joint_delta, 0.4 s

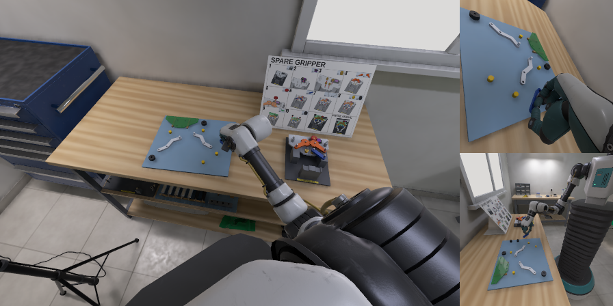R joints 6 17 105 20 -69 -3, 485 -299 864, 6 1 -100, 99 13 6, 0, tips 18 36 106, 19 53 108, 7 45 63, -10 42 56, -22 42 51. Torso joints 400. Base. Head -31 53. Camera 59 -43 1494, 51 -31 -80, -52 -85 0

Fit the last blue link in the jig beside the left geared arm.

R400558586302458881500t500504498i501495497m500500500r500500500l501499500 B500500500 E500500
